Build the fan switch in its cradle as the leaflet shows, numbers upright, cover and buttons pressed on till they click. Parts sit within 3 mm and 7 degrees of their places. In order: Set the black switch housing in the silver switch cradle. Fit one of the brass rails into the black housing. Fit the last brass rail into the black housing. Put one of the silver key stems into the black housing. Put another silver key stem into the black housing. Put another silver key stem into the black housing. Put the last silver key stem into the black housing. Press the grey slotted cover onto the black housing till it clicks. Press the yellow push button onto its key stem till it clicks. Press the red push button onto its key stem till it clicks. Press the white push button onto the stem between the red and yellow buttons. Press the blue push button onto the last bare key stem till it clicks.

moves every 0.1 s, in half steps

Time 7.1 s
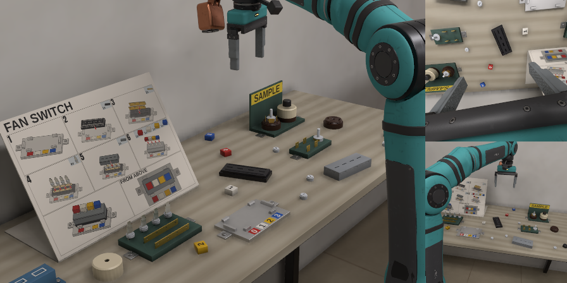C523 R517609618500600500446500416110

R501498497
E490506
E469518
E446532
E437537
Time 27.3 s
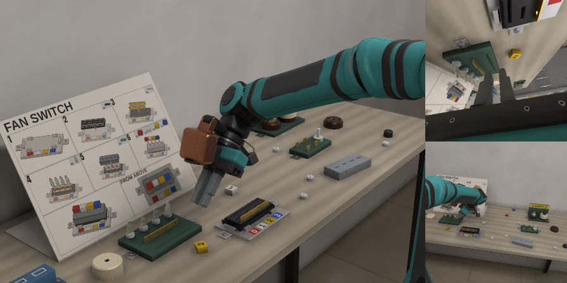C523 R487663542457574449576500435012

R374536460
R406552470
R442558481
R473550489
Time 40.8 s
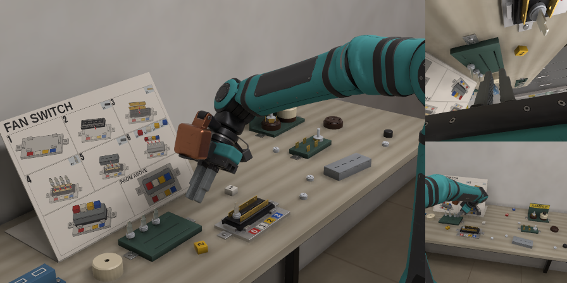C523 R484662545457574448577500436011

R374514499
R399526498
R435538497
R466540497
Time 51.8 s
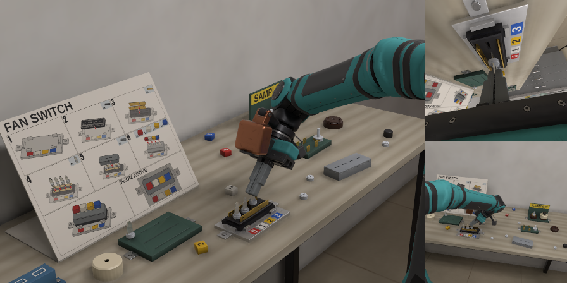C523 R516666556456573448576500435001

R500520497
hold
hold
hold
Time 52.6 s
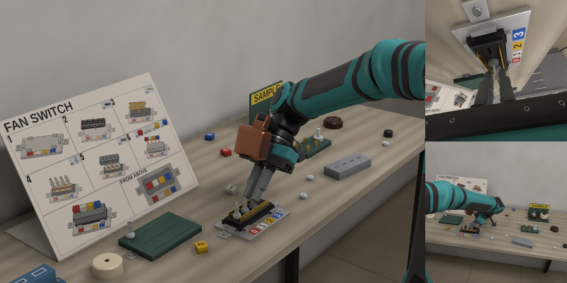C523 R515668556456574449576500435011

R502496499
R502484499
R499472498
R485460492
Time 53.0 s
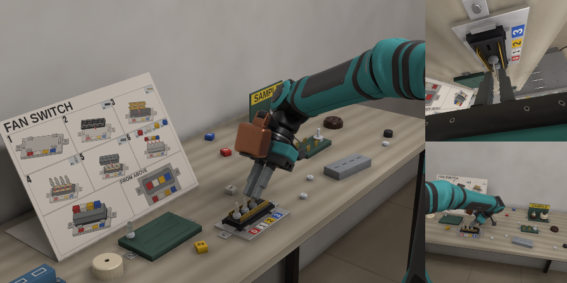C523 R515666556456573448576500435011

R466454484
R431462472
R401472461
R378484452
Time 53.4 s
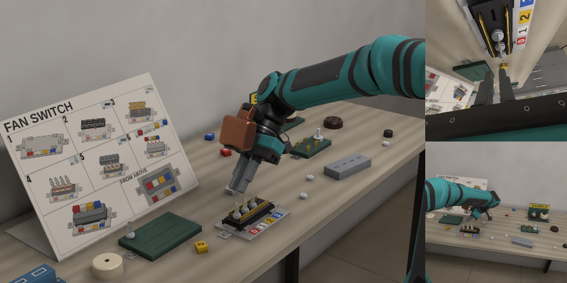C523 R507661553456574449576500435011

R365490447
R358494444
R356496441
R354498443
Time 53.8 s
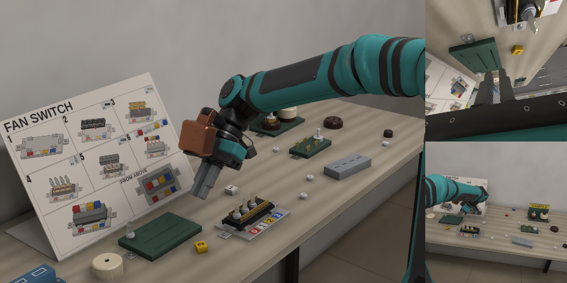C523 R487660545457574449576500435011

R353498441
R354500442
R357506443498502504500
R374520450
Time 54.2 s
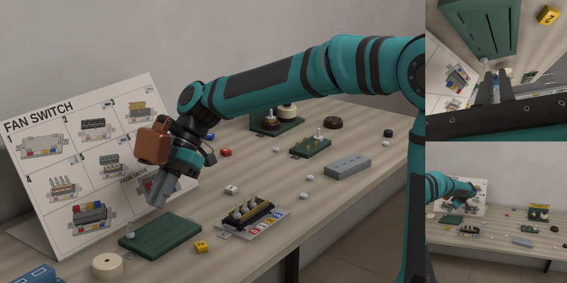C523 R465660537456574449576500435011

R397536459
R431546472
R463550484
R486538493
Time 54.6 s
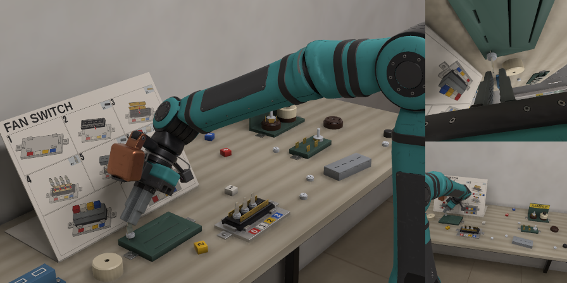C523 R451667531455573448576500435011

hold
R500508500500500500500
hold
hold
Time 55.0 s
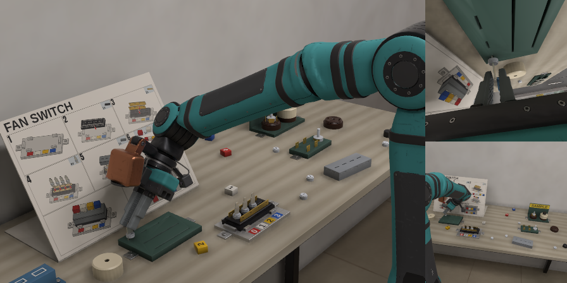C523 R451669531455573448576500435011

R502498499
R502498499500500500488
hold
hold
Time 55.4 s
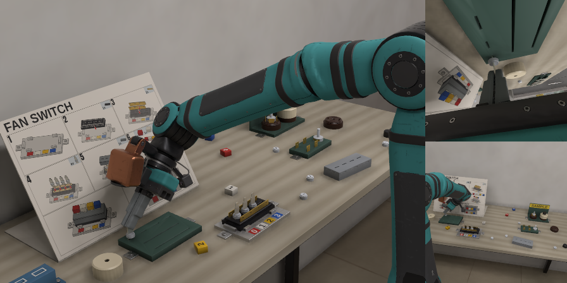C523 R451669531455573448576500435001

hold
R502496499
R502484499
R502470499
R502450499
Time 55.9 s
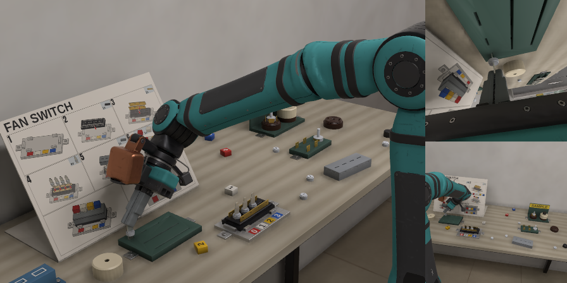C523 R451667531455573448576500435001

R503432500500502500500
R508410503500510500500
R517396507500520500500
R526408512501534502500
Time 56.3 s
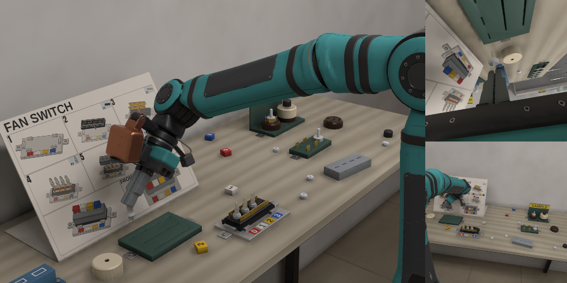C523 R452654532453573451572500431001

R533432515501544501500
R538464518500550500500
R539482519500552500500
R541492519500554500500
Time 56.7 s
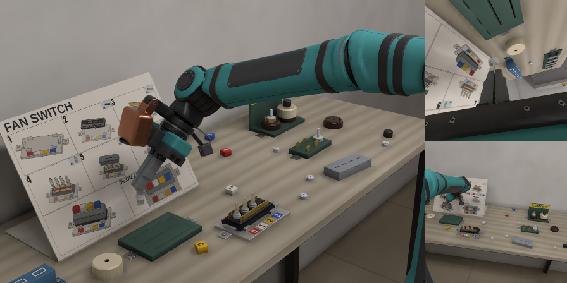C523 R457648535443573462555500417001

R542496520500554500500
R542496519502554501500
R542498520502554501500
R541498521502554501500
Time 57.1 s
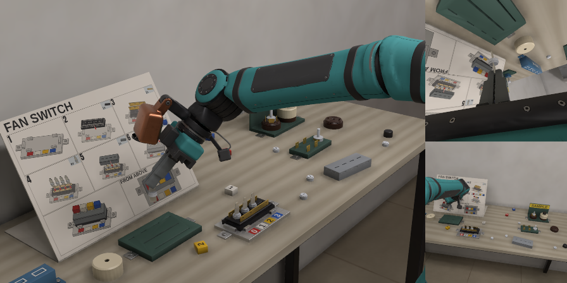C523 R463648538434573482526500404001

R542498520500554500500
R542498520500554500500
R543498521500554500500
R544498520502554500500
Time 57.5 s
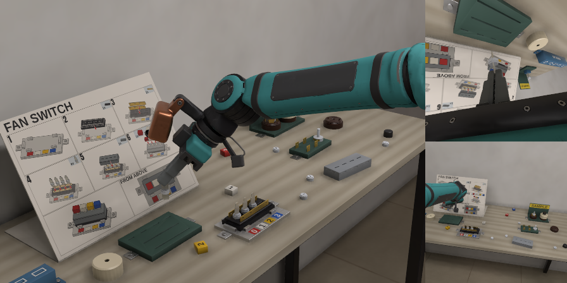C523 R470648541432573501498500400001

R544496521502554500500
R543498520502554500500
R543496519502554502500
R543498520500554502500
